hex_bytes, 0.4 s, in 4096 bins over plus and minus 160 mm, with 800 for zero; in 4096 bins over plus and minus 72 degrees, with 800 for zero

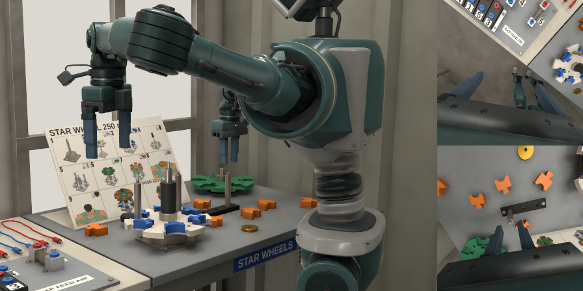R 36 365 1754, 0 100 0, -71 0 -70, 31. L -212 216 1141, 0 100 -1, 36 0 93, 110. Base. Camera 527, 0 18 98, 100 -1 0

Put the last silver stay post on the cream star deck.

7F88018C6800800800B8A800800800800800800000800800800
